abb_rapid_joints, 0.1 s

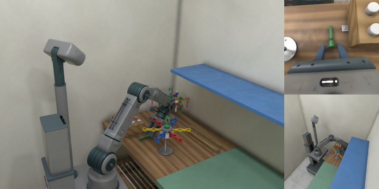R joints -24 39 1 86 10 89 15, 454 226 23, -59 -7 -81, -12 99 0, 38. Torso joints 377. Base. Camera -287 -1035 934, 43 81 -40, 89 -46 3
MoveAbsJ [-23.9,39.4,1.2,86.2,10.0,89.1,14.9], vmax, fine, tool0;
g_MoveTo 38.3;
Set_torso [376.8];
Set_base [0.0,0.0,0.0];

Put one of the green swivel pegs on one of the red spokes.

MoveAbsJ [-24.0,39.3,1.3,87.4,10.0,88.0,14.9], vmax, fine, tool0;
